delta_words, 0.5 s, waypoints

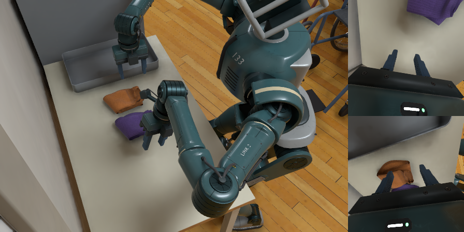R -146 893 885, 0 100 0, 94 0 33, 70. L -62 891 584, -27 95 -15, 82 31 48, 45. Base. Camera 1784, 0 79 61, 100 0 0

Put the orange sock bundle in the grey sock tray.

R left 31 down 6 near 63 ccw 4 L right 7 up 16 near 133 tipaway 7 ccw 2 tipright 12 B500500500
